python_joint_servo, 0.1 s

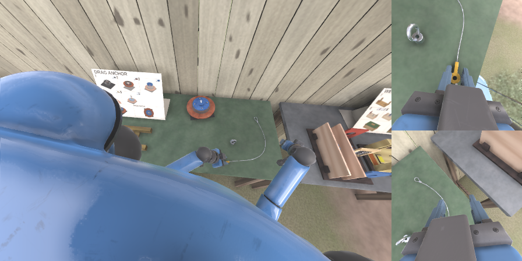R joints 9 1 114 0 -75 0, 565 -292 157, 64 -10 -76, -15 -99 0, 59. L joints -34 -20 115 15 -60 -25, 353 -23 50, 36 -50 -79, -82 -57 0, 26. Torso joints 774. Base. Camera 87 33 831, 41 22 -88, 47 -88 0
right.servo_j([0.162, 0.016, 1.992, 0.006, -1.304, -0.006])
right.gripper.move(0.059)
left.servo_j([-0.585, -0.344, 2.004, 0.259, -1.046, -0.433])
left.gripper.move(0.026)
torso.move(0.774)
base.move(0.000, 0.000, 0.000)

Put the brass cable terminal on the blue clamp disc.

right.servo_j([0.158, 0.016, 1.994, 0.002, -1.305, -0.003])
left.servo_j([-0.591, -0.316, 1.939, 0.262, -1.008, -0.439])
base.move(0.000, -0.001, 0.000)
